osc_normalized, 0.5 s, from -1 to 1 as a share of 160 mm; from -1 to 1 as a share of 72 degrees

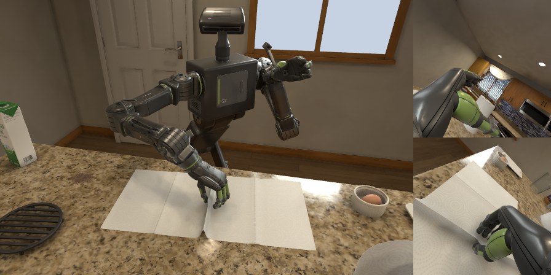R 516 -366 970, 2 -1 -100, 63 77 0, 19, tips 14 27 125, 21 61 126, 4 60 125, -12 55 122, -28 58 109. L 456 -68 1303, 51 -85 9, -76 -50 -42, 96, tips 15 12 123, 21 -106 124, 4 -106 125, -13 -107 122, -28 -104 102. Camera 1075 -725 1551, -75 45 -49, 52 85 -1

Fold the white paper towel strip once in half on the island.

[0.000, 0.000, 0.000, 0.000, 0.000, 0.000, 1.00, -0.004, 0.052, 0.002, 0.000, -0.056, 0.002, 0.000, -0.051, 0.001, 0.000, -0.036, 0.001, -0.002, -0.040, 0.001, 0.000, 0.000, 0.000, 0.000, 0.000, 0.000, -1.00, 0.000, 0.000, 0.000, 0.000, 0.000, 0.000, 0.000, 0.000, 0.000, 0.000, 0.000, 0.000, 0.000, 0.000, 0.000]
